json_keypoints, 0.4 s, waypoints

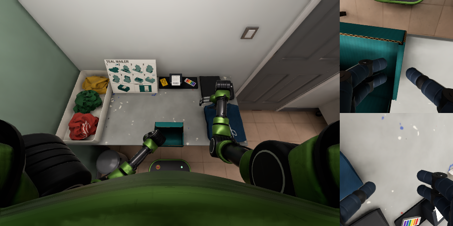R 542 -257 197, 8 46 -88, 22 85 47, 58, tips 0 -38 145, 12 37 146, -12 37 146. L 315 111 92, 20 -13 -97, 2 99 -13, 26, tips 0 22 146, 12 -21 147, -12 -21 147. Base. Head 0 65. Camera 93 0 1021, 42 0 -91, 0 -100 0
{"right": {"points": [531.8, -313.2, 302.9, 533.2, -290.5, 178.8, 550.5, -224.3, 215.4], "thumb": [0.0, -38.1, 145.1], "index": [11.5, 36.7, 146.1], "middle": [-11.5, 36.6, 146.3]}, "left": {"points": [291.2, 126.5, 208.1, 315.8, 134.2, 88.6, 315.1, 88.5, 94.4], "thumb": [0.0, 22.2, 145.6], "index": [11.5, -21.4, 146.6], "middle": [-11.5, -20.5, 146.9]}, "base": [0.0, 0.0, 0.000], "head": [0.002, 1.131]}

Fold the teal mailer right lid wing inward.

{"right": {"points": [619.3, -340.3, 341.9, 630.1, -350.8, 216.7, 596.6, -282.3, 232.2], "thumb": [0.0, -38.3, 145.1], "index": [11.5, 37.0, 146.1], "middle": [-11.5, 36.3, 146.1]}, "left": {"points": [300.6, 117.6, 167.0, 325.4, 124.0, 47.6, 324.7, 78.4, 53.8], "thumb": [0.0, 22.3, 145.7], "index": [11.5, -22.2, 146.5], "middle": [-11.5, -20.6, 146.9]}, "base": [0.0, 0.1, 0.000], "head": [0.001, 1.128]}
